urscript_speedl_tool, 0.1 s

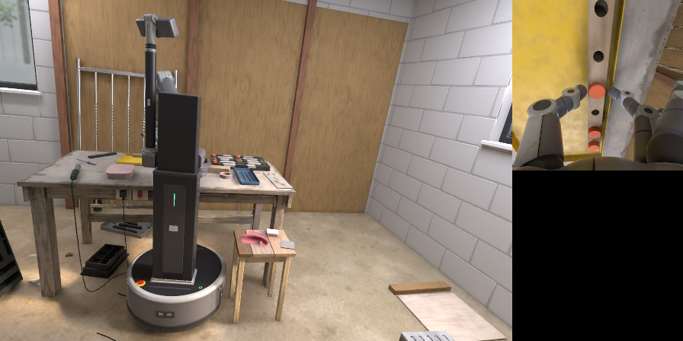R -705 555 2107, -1 100 8, -18 -8 98, 37, tips 0 -31 176, 30 125 157, 0 29 178, -30 122 160. Base. Camera 600, 3 28 96, 99 -11 0

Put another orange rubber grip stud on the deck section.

speedl(in_tool([0.000, 0.000, 0.000, 0.00, 0.00, 0.00]), a=5)
rq_move(210)
set_thumb([0.000, 0.000, 0.000])
set_index([0.000, 0.000, 0.000])
set_middle([0.000, 0.000, 0.000])
set_ring([0.000, 0.000, 0.000])
set_base([0.000, 0.000, 0.00])
